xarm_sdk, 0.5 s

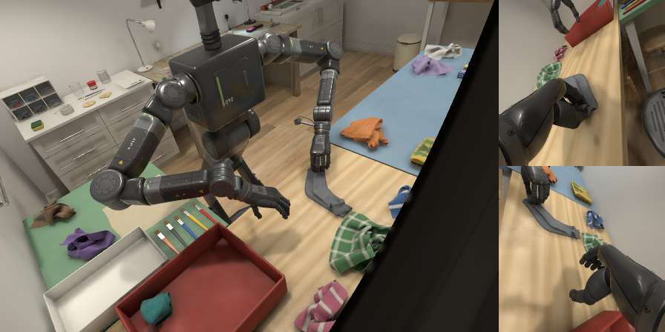R 374 -191 918, 4 4 -100, 58 82 5, 59, tips 15 10 124, 21 84 125, 4 84 125, -13 85 122, -27 87 110. L 290 151 814, 11 -18 -98, -49 85 -21, 1, tips 16 -42 122, 21 -58 125, 4 -58 124, -13 -55 122, -28 -57 109. Base. Camera 843 -561 1619, -63 44 -64, 68 72 -17
right.set_servo_cartesian([374.1, -190.5, 918.3, 176.9, 0.3, 144.8])
right.set_gripper_position(525)
right.move_thumb(15.0, 9.8, 124.2)
right.move_index(20.9, 84.0, 125.1)
right.move_middle(3.8, 84.2, 125.1)
right.move_ring(-12.9, 85.1, 121.7)
right.move_little(-27.3, 87.0, 109.5)
left.set_servo_cartesian([289.9, 150.7, 814.1, -167.9, 0.1, -150.2])
left.set_gripper_position(5)
left.move_thumb(15.7, -42.3, 121.7)
left.move_index(20.9, -57.5, 124.5)
left.move_middle(4.2, -58.3, 124.2)
left.move_ring(-12.8, -55.4, 122.1)
left.move_little(-27.9, -57.2, 109.2)
base.move(0.0, 0.0, 0.0)

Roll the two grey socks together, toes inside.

right.set_servo_cartesian([374.2, -190.4, 918.3, 176.9, 0.3, 144.8])
right.move_thumb(15.1, 9.5, 124.2)
right.move_index(20.9, 84.2, 125.1)
right.move_middle(3.8, 84.4, 125.1)
right.move_ring(-12.9, 85.2, 121.7)
right.move_little(-27.2, 86.9, 109.5)
left.set_servo_cartesian([291.5, 148.2, 832.4, -178.9, 0.2, -149.8])
left.set_gripper_position(0)
left.move_thumb(16.7, -48.5, 119.8)
left.move_index(20.9, -52.1, 122.5)
left.move_middle(4.2, -55.1, 123.4)
left.move_ring(-12.8, -53.9, 122.1)
left.move_little(-27.8, -56.6, 109.2)
base.move(-0.1, 0.0, 0.0)
